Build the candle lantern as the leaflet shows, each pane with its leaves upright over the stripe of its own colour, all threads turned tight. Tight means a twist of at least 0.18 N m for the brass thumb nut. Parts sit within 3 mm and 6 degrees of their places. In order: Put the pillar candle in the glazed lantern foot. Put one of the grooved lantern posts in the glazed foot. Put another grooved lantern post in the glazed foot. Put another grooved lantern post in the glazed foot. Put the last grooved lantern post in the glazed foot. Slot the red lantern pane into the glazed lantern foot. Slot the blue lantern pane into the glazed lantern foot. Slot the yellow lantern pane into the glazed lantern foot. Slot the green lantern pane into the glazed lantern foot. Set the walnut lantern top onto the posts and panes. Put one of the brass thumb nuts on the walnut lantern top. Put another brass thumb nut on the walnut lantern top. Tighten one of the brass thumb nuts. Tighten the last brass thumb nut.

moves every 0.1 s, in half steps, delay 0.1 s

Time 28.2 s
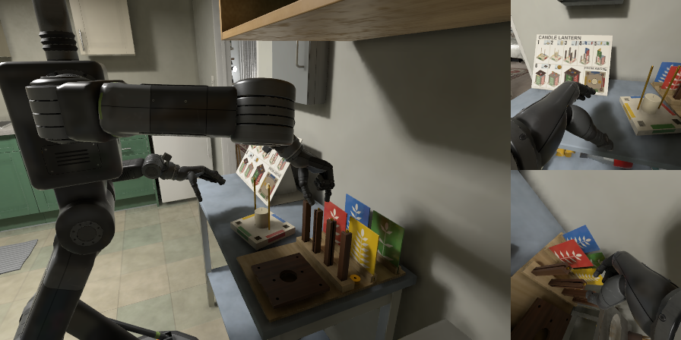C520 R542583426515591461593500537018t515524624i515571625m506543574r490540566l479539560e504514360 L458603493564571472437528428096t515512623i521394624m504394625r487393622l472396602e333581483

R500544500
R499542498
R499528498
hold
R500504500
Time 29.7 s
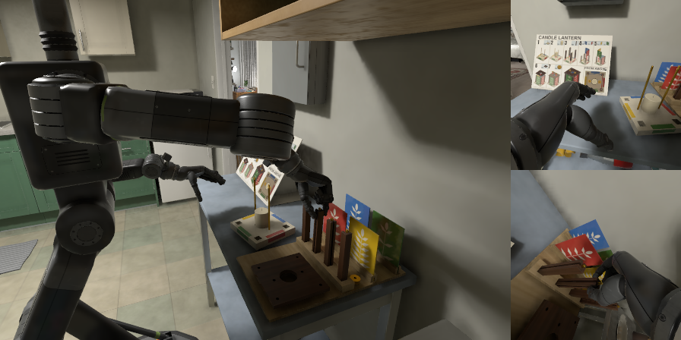C520 R543593426516591461593500536007t515532624i516564625m506543574r490540566l479539560e504520362 L458603493564571472437528428096t515512623i521394624m504394625r487393622l472396602e333581483

Rt500504499i500496499
Rt501515495i502485495m500500497r500500498l500500498
Rt503526489i505475489r500500497l501500497
Rt503529487i505472487m500500497r500500497
Rt503529487i505471487m500500497r500500497l501501497
Rm500500497r500500497
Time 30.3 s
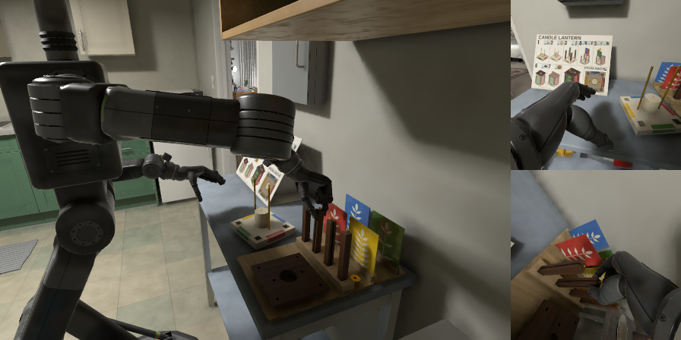C520 R543593425516591461593500536003t515535624i515561625m507543572r490540564l479539557e504520362 L458603493564571472437528428096t515512623i521394624m504394625r487393622l472396602e333581483

Ri504471487m500500497r500500497l501500498
Rm500500497r500500497l500500498
R498496501
R500488500m500500497r500501497l500500498
R500476500
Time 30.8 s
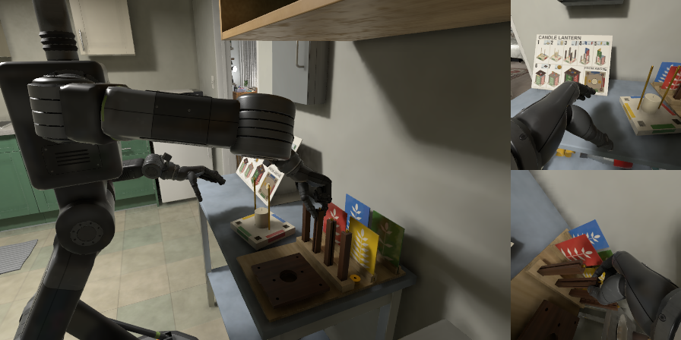C520 R543592426516591461593499536003t515535624i517561625m507544567r490540559l479540554e504520362 L458603493564571472437528428096t515512623i521394624m504394625r487393622l472396602e333581483

R500454500t504528487m500500497l500501498e502472495
R498430501e502460495
R498404501m500501498r499501499e501452486
R500386500e498444488
R497380504498498501500e496442489
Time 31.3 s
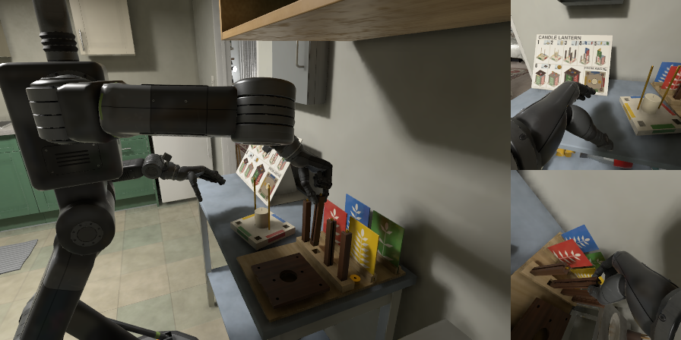C520 R543579426516591461593499536003t515535624i517561625m507544563r490541557l478541552e504512360 L458603493564571472437528428096t515512623i521394624m504394625r487393622l472396602e333581483

R494384510498492501500i504471486r500501499l500501499e494444490
R485400522498480501500e493454492
R475418537500468500500e493460492
R462448555501452502500
R454468569500438500500
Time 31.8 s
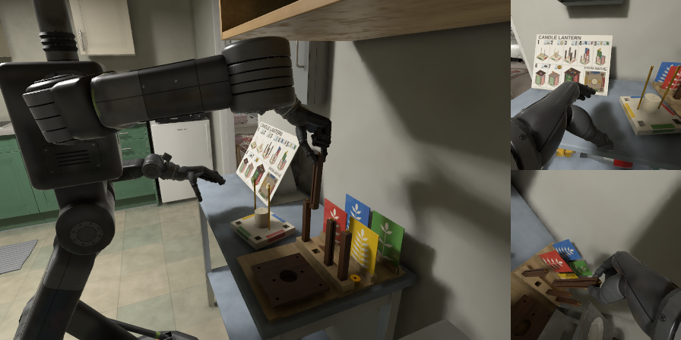C520 R541554429519590462589500545003t515535624i516561625m507545563r490542556l478542551e502499357 L458603493564571472437528428096t515512623i521394624m504394625r487393622l472396602e333581483

R446486580500428500500
R443496587500422500500
R442500589501420502500e503506514
R442500589501420502500e504502519
R442500589501418502500e505506525
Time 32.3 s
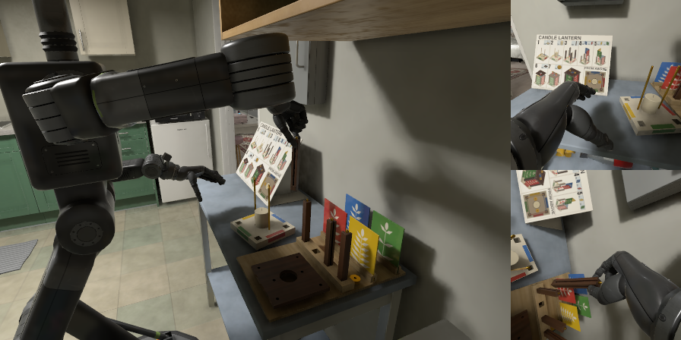C520 R527548451539590481543500590003t515535624i516561625m507545563r490542556l478542551e503499359 L458603493564571472437528428096t515512623i521394624m504394625r487393622l472396602e333581483

R444500589503418501500e506512531
R446502588503420501500e506514540
R448506584503424501500e506518552
R457518574501434502500e506530552
R467532560501446502500e505540545
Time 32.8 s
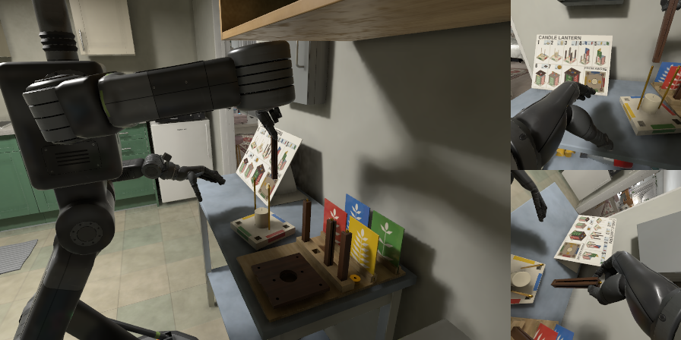C520 R514548472542590508481500598003t515535624i516561625m507545563r490542556l478542551e504501369 L458603493564571472437528428096t515512623i521394624m504394625r487393622l472396602e333581483

R477550540501460502500e503542537
R486566524503474501500
R492578511
R497584504500496500500
R499590498
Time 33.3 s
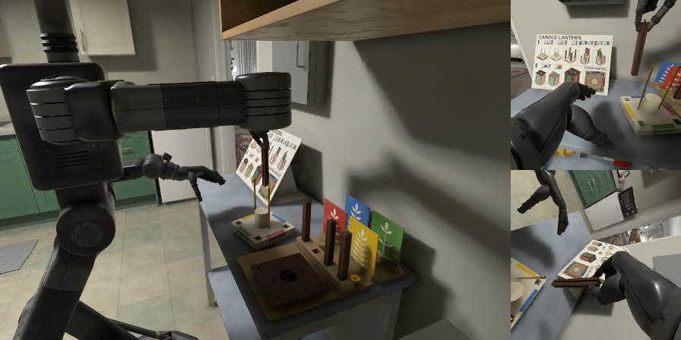C520 R507560484535591523446499584003t515535624i516561625m507545563r490542556l478542551e505512377 L458603493564571472437528428096t515512623i521394624m504394625r487393622l472396602e333582483

R499586498e497544502
R499572498e497532502
R499556498
R501540497
R502522499
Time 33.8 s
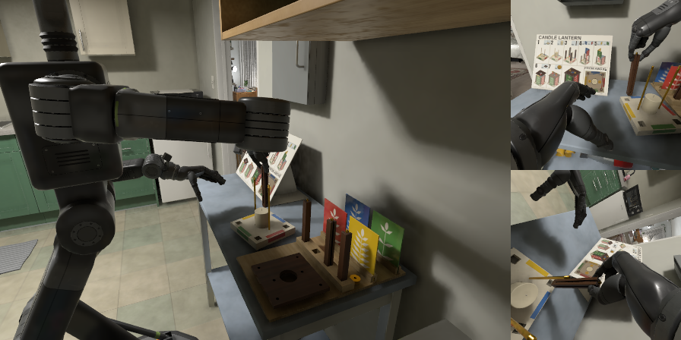C520 R507581485535591523445500584003t516535624i516561625m507545563r490542556l478542551e504522379 L458603493564571472437528428096t515512623i521394624m504394625r487393622l472396602e333581483

R500510500
hold
hold
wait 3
R501496497
hold
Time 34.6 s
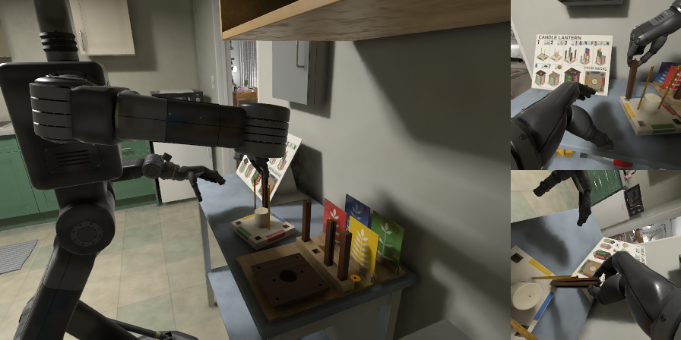C520 R507586485535591523445500584003t516535624i516561625m507545563r490542556l478542551e504524379 L458603493564571472437528428096t515512623i521394624m504394625r487393622l472396602e333581483

hold
hold
R501502497503502501500
R500506496505504502500
R502508495508504502500
R502508495
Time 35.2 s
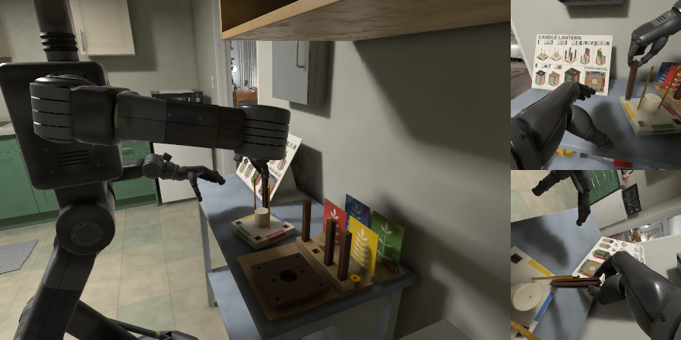C520 R507587484535590525447497585003t516535624i516561625m507545563r490542556l478542551e504525378 L458603493564571472437528428096t515512623i521394624m504394625r487393622l472396602e333581483

R503504496504502503500
hold
hold
hold
R500500500501500497500
R500504500501498497500
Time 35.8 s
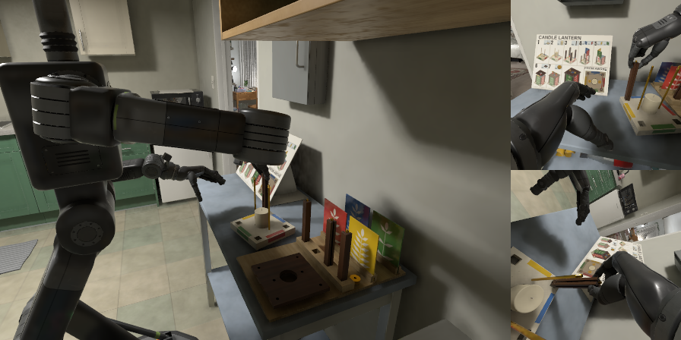C520 R507588484534590526448495585003t516535624i516561625m507545563r490542556l478542551e503526377 L458603493564571472437528428096t515512623i521394624m504394625r487393622l472396602e333581483

R500506500
R502508499
R500508500
R499506498
R499502498
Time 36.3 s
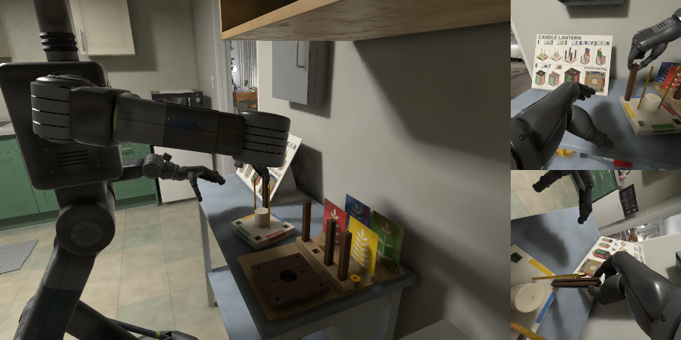C520 R508590484535590527447495585003t516535624i516561625m507545563r490542556l478542551e503528377 L458603493564571472437528428096t515512623i521394624m504394625r487393622l472396602e333581483

hold
hold
R502504499
R502508499
R500508500
R499508498t503521492i504477491r500501500
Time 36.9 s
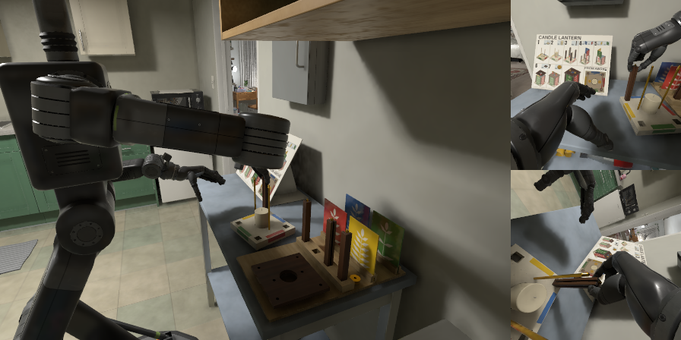C520 R508591484535590527447495585003t516535624i516561625m507545563r490542556l478542551e503528377 L458603493564571472437528428096t515512623i521394624m504394625r487393622l472396602e333581483

R499504498499500498500t501507498i501492498
Rt500499500i499500500r500499500
Rt499499500i496501500r500499500
Rt500499500i499502500
Rt500499500i499502500
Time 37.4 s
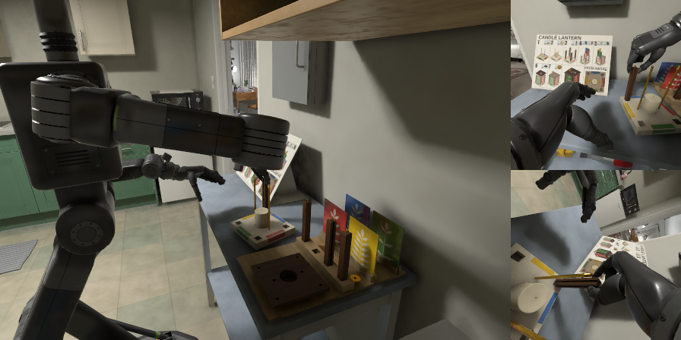C520 R508592484535590527447496585006t515533624i516563626m507545563r490542556l478542551e503529377 L458603493564571472437528428096t515512623i521394624m504394625r487393622l472396602e333581483

R502500499t500493500i500505500m500500502r500500501l500499501
Rt500492500i500507500m500497504r500498503
Ri500504500m500499507r500499506l501498505
Rm500500506r500499504l501499504
Rm500501506r500500503l501498504
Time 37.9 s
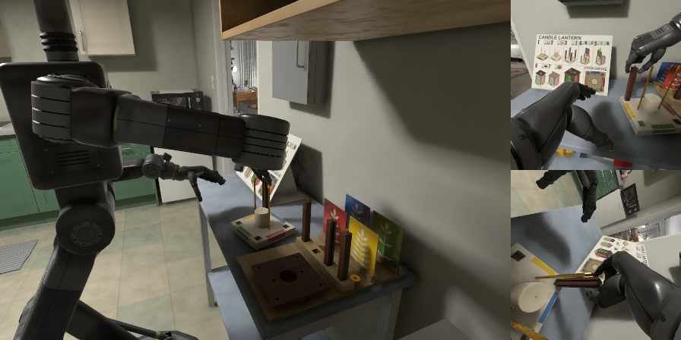C520 R508592484535590527447496585016t515525624i516570626m507542567r490540559l478540553e503529377 L458603493564571472437528428096t515512623i521394624m504394625r487393622l472396602e333581483

Rm500500505r500500502l501498503
Rm500500502r500500502l501499503
Rm500500502r500500502
Rr500500502
Rr500500502l500501501
Rr500500502
hold
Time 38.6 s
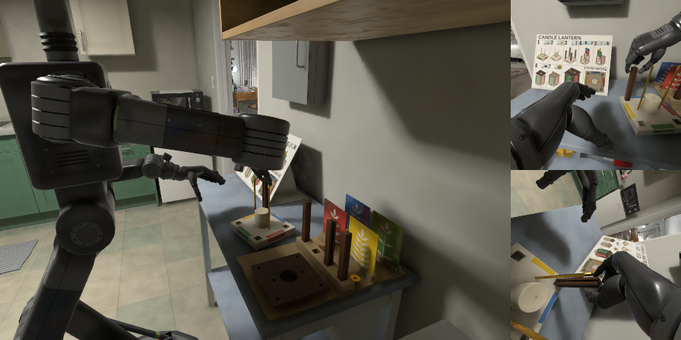C520 R508592484535590527447496585017t515524624i516570626m507543574r490540565l479539559e503529377 L458603493564571472437528428096t515512623i521394624m504394625r487393622l472396602e333581483

R500486500l500500501
R499462498
R503440496t500499500i499501499e507464492
R504428491e508456489
R513442479498502501500i500501500
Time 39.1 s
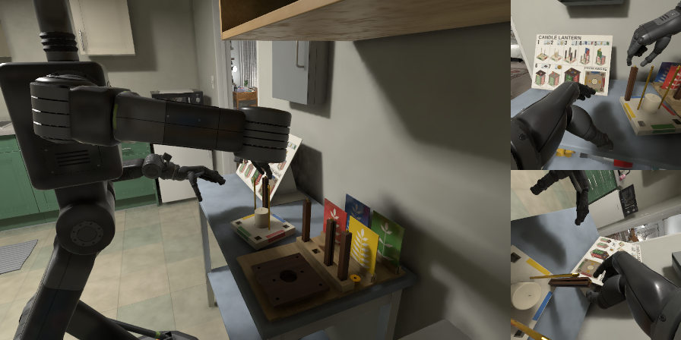C520 R508584483535590527447496585018t515524624i515570625m507543574r490540566l479539560e504525376 L458603493564571472437528428096t515512623i521394624m504394625r487393622l472396602e333581483

R522468462498504501500
R536490441498508501500
R548498423498510501500
R559500410497512499500
R565500399497512499500e487492416
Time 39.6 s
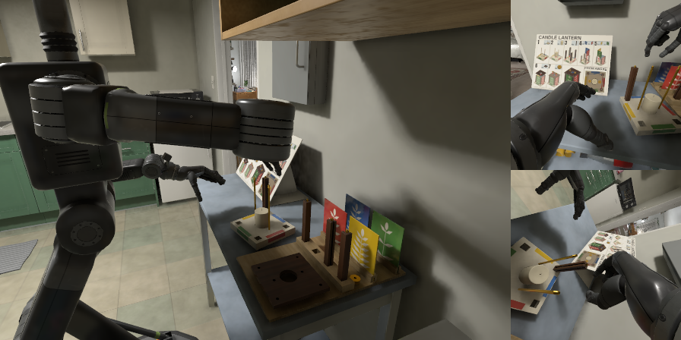C520 R516578470536590523452497588019t515524624i515571626m507543574r490540566l479539560e504521365 L458603493564571472437528428096t515512623i521394624m504394625r487393622l472396602e333581483

R564500398497512499500e485492424
R562498401496512500500e480494424
R556504411496510500500e481498437
R547514428498508501500
R533518449498506501500
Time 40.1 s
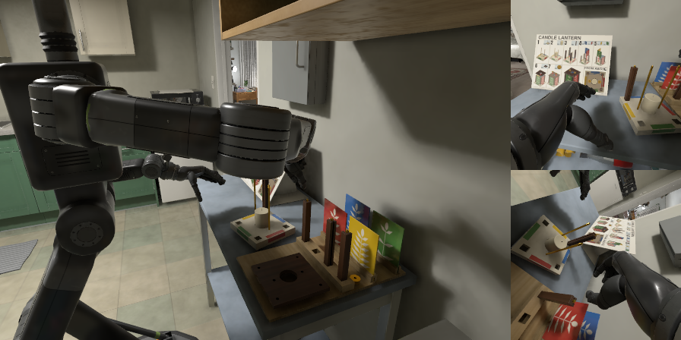C520 R532579445539590518461499592019t515523624i515571626m507543574r490540566l479539560e500520346 L458603492564571472437528428096t515512623i521394624m504394625r487393622l472396602e333582483

R523516467498506501500
R512508484
R504504495
hold
R500500500
hold
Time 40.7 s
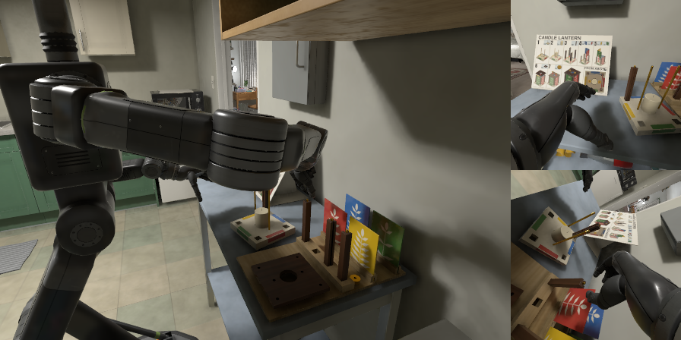C520 R536582439539591516464499593019t515523624i515571625m507543574r490540566l479539560e498521341 L458603493564571472437528428096t515512623i521394624m504394625r487393622l472396602e333582483

hold
R499504503
R499510503499500498500
R499522503
R501532502
R501538502
